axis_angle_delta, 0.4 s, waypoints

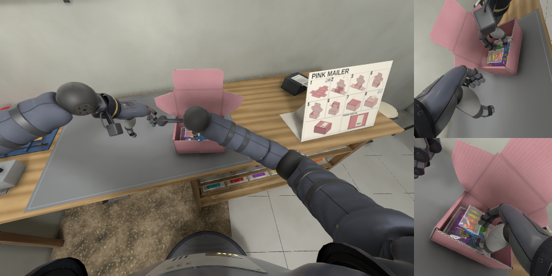R 541 24 105, 9 0 -100, 100 -2 9, 28, tips 15 25 124, 24 69 125, 6 69 125, -10 41 64, -22 40 58. L 503 207 170, 13 12 -98, -68 73 0, 61, tips 15 -9 125, 21 -84 125, 4 -85 125, -13 -85 122, -27 -87 109. Base. Head -3 52. Camera 125 -3 579, 62 -3 -78, -5 -100 0

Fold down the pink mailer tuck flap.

right position: -0.5 0.0 1.5; rotation: -0.70 0.71 0.12 0.1; gripper: 2.9; thumb: 0.0 0.0 0.0; index: -0.1 0.0 0.0; middle: 0.0 0.0 0.0; ring: 0.0 -0.1 0.2; little: 0.1 -0.1 0.2
left position: 0.4 -0.8 -0.4; rotation: 0.21 -0.35 -0.91 4.4; gripper: 4.8; thumb: 0.0 -1.0 0.0; index: 0.0 0.5 0.0; middle: 0.0 1.0 0.0; ring: 0.0 1.0 0.0; little: 0.0 0.6 0.0
base: 0.0 0.0 0.0
